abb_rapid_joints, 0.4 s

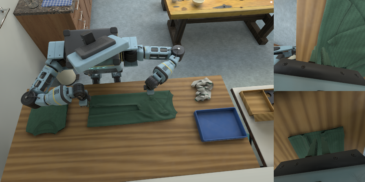R joints 109 32 -80 133 86 -99 9, 349 -102 89, 0 0 -100, -100 0 0, 14. L joints 124 90 -98 140 99 -97 -40, 272 368 86, -26 0 -97, 97 -1 -26, 12. Torso joints 372. Base. Camera 877 212 1172, -49 5 -87, 9 100 1
T_ROB_R: MoveAbsJ [109.1,32.4,-80.4,132.6,85.9,-99.0,9.0], vmax, fine, tool0;
T_ROB_R: g_MoveTo 13.9;
T_ROB_L: MoveAbsJ [123.9,90.1,-97.6,139.9,98.6,-97.2,-40.1], vmax, fine, tool0;
T_ROB_L: g_MoveTo 12.4;
Set_torso [371.8];
Set_base [0.0,0.0,0.0];

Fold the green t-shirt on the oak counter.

T_ROB_R: MoveAbsJ [108.9,32.8,-80.4,131.9,85.7,-98.8,7.9], vmax, fine, tool0;
T_ROB_L: MoveAbsJ [123.8,89.2,-97.8,139.3,98.7,-97.1,-39.8], vmax, fine, tool0;
Set_base [-60.7,14.6,-0.1];
